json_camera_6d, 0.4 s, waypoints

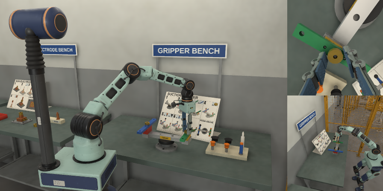R 259 205 1534, 4 96 28, -40 -24 89, 38. Base. Camera 1581, -3 -97 -25
{"arm": {"position": [0.259, 0.205, 1.534], "rotation": [-0.917, 0.143, -0.372, -0.397, -0.243, 0.885], "gripper": 0.038}, "base": [0.000, 0.000, 0.000]}

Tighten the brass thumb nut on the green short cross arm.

{"arm": {"position": [0.259, 0.205, 1.533], "rotation": [-0.265, 0.280, -0.923, -0.964, -0.040, 0.264], "gripper": 0.038}, "base": [0.000, 0.000, 0.000]}
